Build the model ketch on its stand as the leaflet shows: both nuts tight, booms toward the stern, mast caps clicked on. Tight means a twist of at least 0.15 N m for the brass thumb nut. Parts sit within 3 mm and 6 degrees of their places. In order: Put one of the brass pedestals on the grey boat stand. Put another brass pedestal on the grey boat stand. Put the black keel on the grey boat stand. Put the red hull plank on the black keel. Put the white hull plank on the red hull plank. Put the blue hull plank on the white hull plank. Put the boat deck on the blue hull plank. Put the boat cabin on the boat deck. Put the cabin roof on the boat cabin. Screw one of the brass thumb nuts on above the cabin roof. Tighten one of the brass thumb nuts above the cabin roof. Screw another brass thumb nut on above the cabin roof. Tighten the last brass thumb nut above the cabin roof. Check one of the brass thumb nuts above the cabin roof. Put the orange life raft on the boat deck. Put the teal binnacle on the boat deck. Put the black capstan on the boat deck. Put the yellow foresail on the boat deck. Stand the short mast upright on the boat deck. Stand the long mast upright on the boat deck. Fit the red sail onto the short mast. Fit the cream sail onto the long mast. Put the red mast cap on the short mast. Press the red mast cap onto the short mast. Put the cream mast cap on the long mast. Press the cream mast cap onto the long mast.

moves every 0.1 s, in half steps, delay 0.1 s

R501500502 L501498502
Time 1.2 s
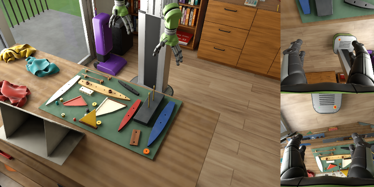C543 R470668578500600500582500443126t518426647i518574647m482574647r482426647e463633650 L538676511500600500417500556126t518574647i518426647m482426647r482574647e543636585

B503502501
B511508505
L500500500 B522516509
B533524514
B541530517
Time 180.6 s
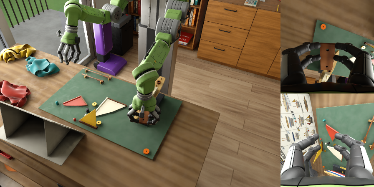C543 R406669494481591463541542581040t519472646i518528646m482528646r482472646e457640578 L504684406500600500401500517033t518525630i518476629m482476629r482524629e530614479

hold
hold
hold
hold
hold
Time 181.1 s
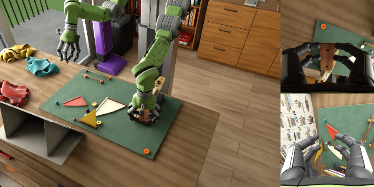C543 R406668494481591463541542581040t519472646i518528646m482528646r482472646e457640578 L504683406500600500401500517033t518525630i518476629m482476629r482524629e530613479

L506496523500502500500
L509494547500504500500
L512494575500508500500
L515492597500512500500
L518496611502516500500e524552591
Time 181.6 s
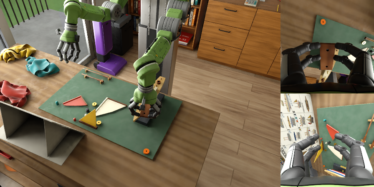C543 R406668494481591463541542581040t519472646i518528646m482528646r482472646e457640578 L506682417500600499402500521033t518525630i518476629m482476629r482524629e534623494

L517498615504518499500e524548589
L517502613504518499500
L517510611504518499500
R500498502 L516520607504516499500
L516530599504516499500
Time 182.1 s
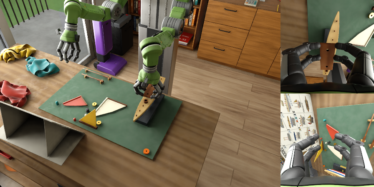C543 R406668494481591463541542581040t519472646i518528646m482528646r482472646e457639578 L510682447499600498407500536033t518525630i518476629m482476629r482524629e542634520

L512542575504512499500
L508550550504508499500
L506544525502506500500
L502532510
L500516502
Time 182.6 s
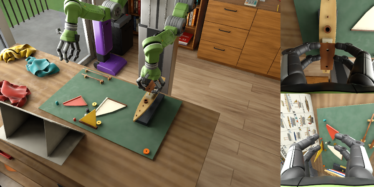C543 R406668494481591463541542581040t519472646i518528646m482528646r482472646e457639578 L513693461500600500410500544033t518525630i518476629m482476629r482524629e546640531

L500504502502500500500
hold
hold
hold
hold
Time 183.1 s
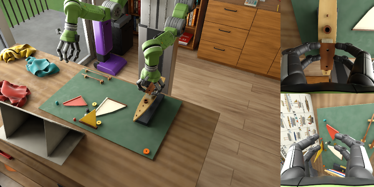C543 R406668494481591463541542581040t519472646i518528646m482528646r482472646e457639578 L513695461500600501410500545033t518525630i518476629m482476629r482524629e546640530

hold
hold
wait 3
L501498498497498503500
L501498496497494505500
hold
